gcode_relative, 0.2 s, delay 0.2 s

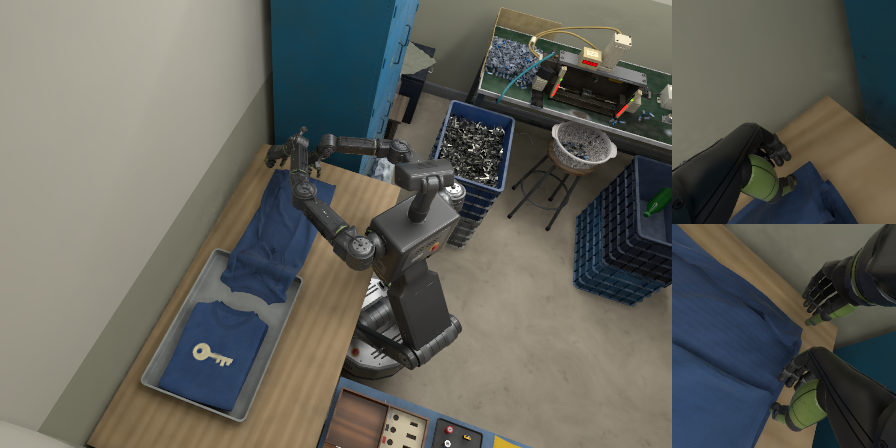R 577 32 863, -20 -15 -97, 79 55 -25, 30, tips 14 24 124, 21 69 125, 4 69 125, -13 70 121, -27 72 109. L 708 139 876, 0 0 -100, -82 -57 0, 20, tips 15 -30 125, 21 -64 126, 4 -64 126, -13 -65 121, -28 -67 109. Base. Camera -442 823 2490, 39 -37 -84, -58 -81 9

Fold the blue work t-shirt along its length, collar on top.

T1 G91 G1 X-20.9 Y-15.4 Z11.3 A1.7 B-1.8 C0.0 S30.0
T2 G91 G1 X-0.5 Y0.2 Z-1.5 A-0.6 B0.6 C-0.2 S21.0
